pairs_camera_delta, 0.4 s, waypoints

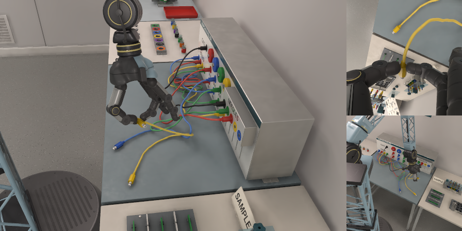R -90 14 809, 10 93 36, 84 -27 47, 8, tips 0 -19 158, 30 101 174, 0 13 160, -30 94 176. Camera 1566, 3 -79 -62

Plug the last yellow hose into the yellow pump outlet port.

position x=+38 y=-45 z=+53 rotation rx=-5.2 ry=-30.0 rz=-25.7 grip=-8 thumb thumb_x=+0 thumb_y=+23 thumb_z=-17 index index_x=+0 index_y=+6 index_z=-4 middle middle_x=+0 middle_y=-34 middle_z=-27
